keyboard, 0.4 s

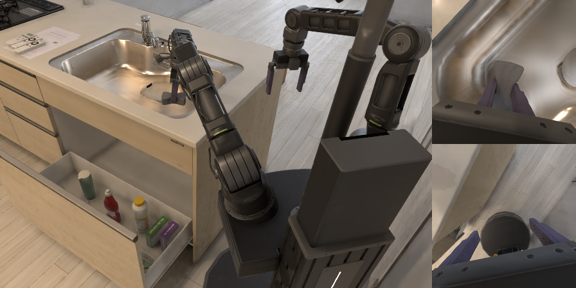R 278 654 1077, 0 100 0, 97 0 23, 110. L -144 807 1234, -14 99 -1, -1 1 100, 32. Camera 1641, 3 65 76, 100 -4 0

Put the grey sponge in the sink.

L> a8 f88 q4 x3
